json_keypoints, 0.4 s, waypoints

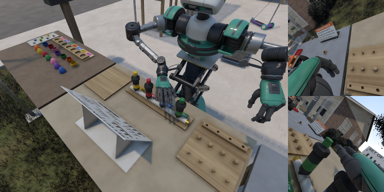R 544 100 96, 37 32 -87, 64 59 49, 30, tips 56 104 74, 27 143 97, 5 153 102, -18 145 98, -40 123 85. L 457 455 220, 0 0 -100, -81 -58 0, 51, tips 15 -14 124, 24 -79 125, 7 -79 126, -10 -40 66, -21 -39 59. Base. Camera 991 375 699, -48 -48 -73, -67 74 -3
{"right": {"points": [499.3, 61.4, 200.9, 527.9, 85.8, 84.2, 559.6, 115.1, 108.7], "thumb": [55.7, 103.5, 74.5], "index": [26.9, 143.2, 96.6], "middle": [4.7, 153.2, 102.0], "ring": [-17.8, 145.1, 97.6], "little": [-40.0, 122.6, 85.2]}, "left": {"points": [456.5, 455.0, 339.7, 428.0, 434.0, 219.7, 485.3, 475.2, 219.6], "thumb": [15.3, -13.7, 124.4], "index": [23.9, -79.2, 125.4], "middle": [6.8, -79.3, 125.7], "ring": [-10.0, -40.0, 66.1], "little": [-21.5, -39.1, 59.3]}, "base": [0.0, 0.0, 0.000]}

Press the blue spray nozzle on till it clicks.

{"right": {"points": [501.6, 60.5, 179.6, 529.6, 85.2, 62.9, 561.3, 114.1, 87.1], "index": [27.1, 143.6, 97.2], "ring": [-17.6, 145.0, 97.8]}, "left": {"points": [458.7, 455.2, 338.3, 429.8, 434.1, 218.4, 487.3, 475.4, 218.2], "thumb": [15.4, -13.3, 124.6], "index": [23.9, -79.8, 125.5], "middle": [6.8, -79.5, 125.8], "ring": [-10.0, -40.0, 66.3], "little": [-21.2, -39.1, 59.4]}}
